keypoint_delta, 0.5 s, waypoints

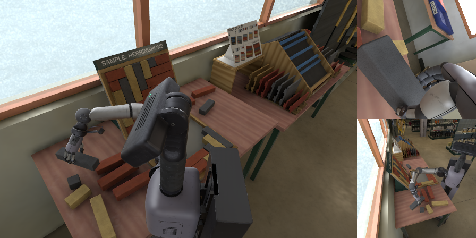R -418 801 613, -15 99 5, -30 0 -95, 43, tips 14 11 105, 18 67 106, 4 67 105, -11 67 102. Base. Camera 1720, 4 66 75, 100 -6 0

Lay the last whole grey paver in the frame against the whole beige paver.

R500497500494500486503500513t501531492i499482497m500490498r500496499 B477502470
